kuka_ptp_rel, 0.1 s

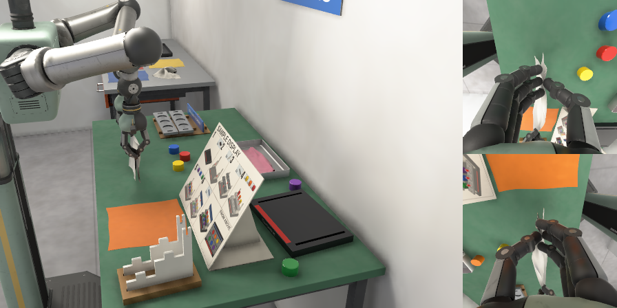R joints 109 30 -112 137 -70 2 14, 348 -123 986, 0 0 -100, -100 0 0, 0, tips 0 -6 144, 23 2 146, 0 11 148, -23 1 146. L joints 108 22 -109 134 -70 3 20, 345 75 988, 0 0 -100, 100 1 0, 0, tips 0 14 143, 23 -5 145, 0 -3 147, -23 4 145. Torso joints 787. Base. Camera 274 -1506 1617, 26 87 -43, 96 -28 1

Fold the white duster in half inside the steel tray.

R: PTP_REL {A1 0.12, A2 -0.05, A3 0.13, A4 -0.01, A5 -0.06, A6 0.21, A7 0.06}
L: PTP_REL {A1 0.09, A2 0.07, A3 0.10, A4 0.05, A5 -0.05, A6 0.14, A7 0.01}
